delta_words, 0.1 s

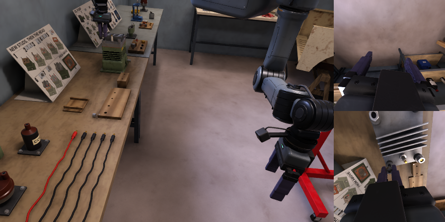R -342 442 1403, 0 100 0, 99 0 -12, 16. L 324 481 408, -11 99 -6, -26 -9 -96, 94. Base. Camera 673, 5 57 82, 100 -8 0

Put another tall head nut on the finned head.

R down 1 tipaway 0 close 16 L right 0 B500500500
